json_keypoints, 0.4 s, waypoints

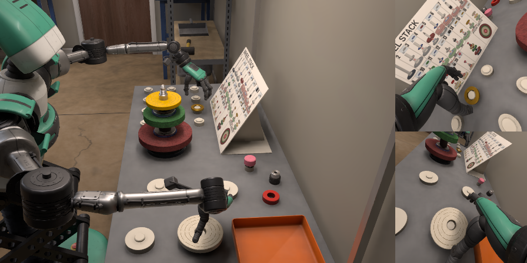R 538 -388 859, -15 9 -98, 49 87 0, 96, tips 15 -36 106, 21 130 107, 4 130 108, -12 130 104, -31 125 83. L 672 321 869, 3 0 -100, -79 61 -2, 80, tips 15 0 124, 24 -94 126, 6 -94 126, -10 -41 66, -21 -39 60. Base. Camera 371 -1066 1574, 18 83 -53, 98 -21 0
{"right": {"points": [556.9, -398.6, 976.8, 509.9, -438.6, 858.6, 566.9, -337.6, 858.8], "thumb": [15.0, -36.4, 106.1], "index": [20.7, 130.1, 106.8], "middle": [3.7, 130.0, 107.8], "ring": [-12.3, 130.4, 104.5], "little": [-31.0, 125.3, 82.9]}, "left": {"points": [668.2, 321.1, 989.4, 632.7, 351.8, 868.3, 711.5, 290.9, 870.7], "thumb": [14.9, 0.4, 124.4], "index": [23.6, -94.0, 125.6], "middle": [6.0, -94.3, 125.5], "ring": [-9.6, -40.6, 65.8], "little": [-21.0, -38.8, 59.8]}, "base": [0.0, 0.0, 0.000]}

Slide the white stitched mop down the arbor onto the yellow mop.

{"right": {"points": [551.8, -395.8, 944.2, 504.8, -435.8, 826.1, 561.8, -334.8, 826.2], "thumb": [15.0, -36.5, 106.1], "middle": [3.7, 130.5, 107.5], "ring": [-12.2, 130.3, 104.3]}, "left": {"points": [668.2, 321.1, 989.3, 632.5, 351.9, 868.1, 711.7, 290.8, 870.6], "thumb": [14.9, 1.3, 124.3], "index": [23.6, -94.0, 125.4], "middle": [6.0, -94.8, 125.5], "ring": [-9.7, -40.7, 65.3], "little": [-20.7, -38.7, 59.7]}, "base": [0.1, 0.0, 0.000]}
